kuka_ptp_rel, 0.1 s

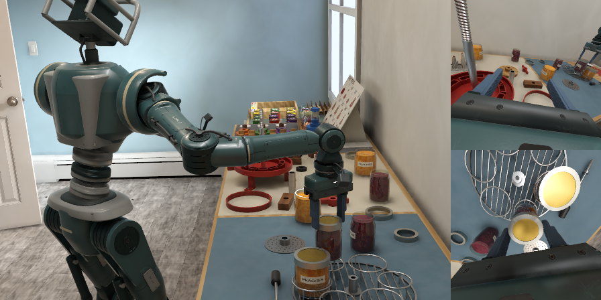R joints 118 119 -110 78 -104 93 74, 157 -711 150, 0 1 -100, -92 39 0, 65. L joints 60 19 -91 82 15 12 -134, 497 -146 171, 25 -96 -9, -97 -26 0, 92. Torso joints 464. Base. Camera -911 -1342 699, 72 64 -28, 65 -75 -5

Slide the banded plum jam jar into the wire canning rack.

R: PTP_REL {A1 0.09, A2 0.01, A3 -1.28, A4 -0.48, A5 0.21, A6 -1.26, A7 -0.18}
R: GRIP(54.8)
